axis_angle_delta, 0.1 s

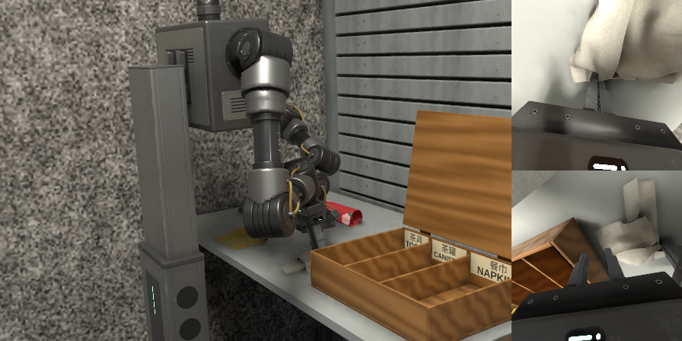R 239 -200 94, 17 -18 -97, 20 97 -14, 30. L 326 -59 16, 3 2 -100, -99 10 -2, 2. Base. Camera -636 -1492 639, 46 86 -21, 87 -48 -6

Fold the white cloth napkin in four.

right position: 0.1 0.0 0.0
left position: 0.1 0.0 0.3; rotation: 0.87 -0.35 0.35 0.2; gripper: 0.0
base: 0.0 0.0 0.0
